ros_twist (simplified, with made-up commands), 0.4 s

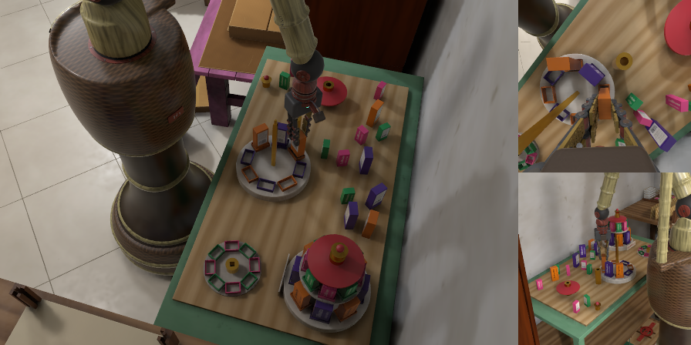R 506 203 902, 0 0 -100, 35 94 0, 23. Base. Camera 956 -513 1986, -35 42 -84, 76 65 0

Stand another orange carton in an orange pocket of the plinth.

twist: {linear: {x: -0.004, y: 0.000, z: -0.019}, angular: {x: 0.00, y: 0.00, z: -0.02}}
gripper: {position: 0.022}
cmd_vel: {linear: {x: 0.000, y: 0.000}, angular: {z: 0.000}}
